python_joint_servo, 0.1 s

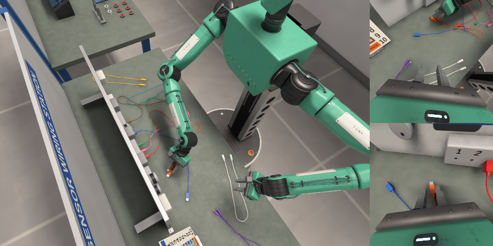R joints 56 -1 -91 75 24 -65 69, 602 171 52, 54 19 -82, 33 -94 0, 23. L joints 91 102 -119 125 96 -36 -39, 396 417 183, 36 -45 -81, -78 -63 0, 28. Torso joints 715. Base. Camera 754 497 1216, -26 -40 -88, -87 49 3
right.servo_j([0.978, -0.012, -1.593, 1.314, 0.421, -1.141, 1.212])
right.gripper.move(0.023)
left.servo_j([1.588, 1.772, -2.084, 2.182, 1.673, -0.635, -0.686])
left.gripper.move(0.028)
torso.move(0.715)
base.move(0.000, 0.000, 0.000)

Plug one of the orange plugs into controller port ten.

right.servo_j([0.970, -0.037, -1.595, 1.221, 0.434, -1.064, 1.159])
